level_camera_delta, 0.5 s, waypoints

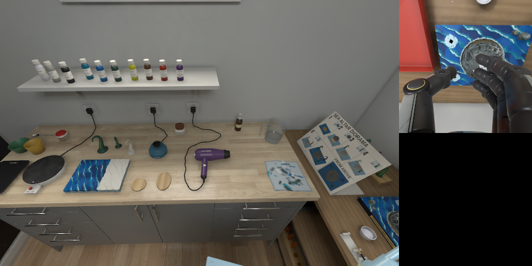R 940 720 250, -1 100 -1, 3 1 100, 33, tips 0 -29 176, 30 27 178, 0 27 178, -30 27 178. Base. Camera 896, 0 66 75, 100 0 0

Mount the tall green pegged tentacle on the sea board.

R455500534500488500499t500500500i500500500m500500500r500501500 B535498448
